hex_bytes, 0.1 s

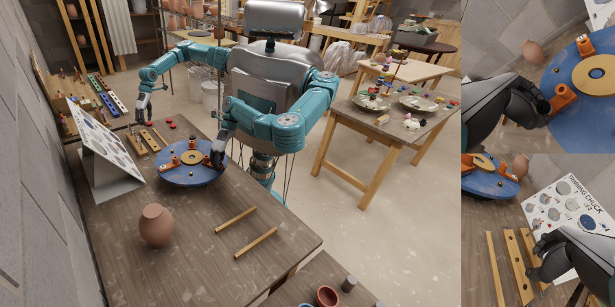R -400 594 1020, 0 100 0, -30 0 -95, 35, tips 15 22 124, 24 72 125, 6 71 126. L -27 588 706, 1 100 1, 37 -2 93, 28, tips 15 -22 124, 24 -65 125, 6 -64 125. Base. Camera 706, 2 61 79, 100 -3 0

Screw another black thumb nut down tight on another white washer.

800800800800800800A368008008008008008008008008008087FA7FA7FF802A3FBE48008008008007EE801800816800800800800
